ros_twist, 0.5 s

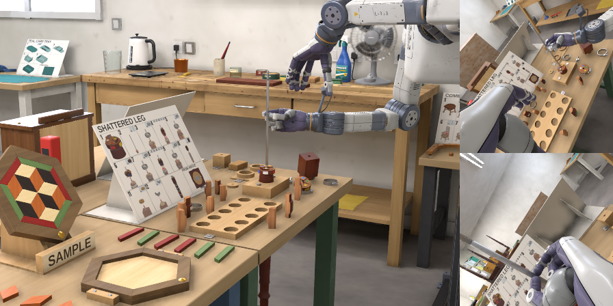R 556 -27 233, 77 63 8, 64 -77 -5, 0, tips 18 36 106, 19 53 108, 7 45 63, -10 43 56, -22 42 51. L 400 330 369, 0 0 -100, -62 78 0, 96, tips 15 12 123, 21 -106 124, 4 -106 125, -12 -107 122, -28 -104 102. Base. Camera 386 1975 587, 14 -96 -23, -99 -14 0

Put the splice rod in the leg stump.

right_twist: {linear: {x: 0.000, y: 0.001, z: -0.012}, angular: {x: -0.02, y: -0.01, z: 0.00}}
right_gripper: {position: 0.000}
right_thumb: {thumb_x: 0.000, thumb_y: 0.000, thumb_z: 0.000}
right_index: {index_x: 0.000, index_y: 0.000, index_z: 0.000}
right_middle: {middle_x: 0.000, middle_y: 0.000, middle_z: 0.000}
right_ring: {ring_x: 0.000, ring_y: 0.000, ring_z: 0.000}
right_little: {little_x: 0.000, little_y: 0.000, little_z: 0.000}
left_twist: {linear: {x: 0.000, y: 0.000, z: 0.000}, angular: {x: 0.00, y: 0.00, z: 0.00}}
left_gripper: {position: 0.096}
left_thumb: {thumb_x: 0.000, thumb_y: 0.000, thumb_z: 0.000}
left_index: {index_x: 0.000, index_y: 0.000, index_z: 0.000}
left_middle: {middle_x: 0.000, middle_y: 0.000, middle_z: 0.000}
left_ring: {ring_x: 0.000, ring_y: 0.000, ring_z: 0.000}
left_little: {little_x: 0.000, little_y: 0.000, little_z: 0.000}
cmd_vel: {linear: {x: 0.000, y: 0.000}, angular: {z: 0.000}}
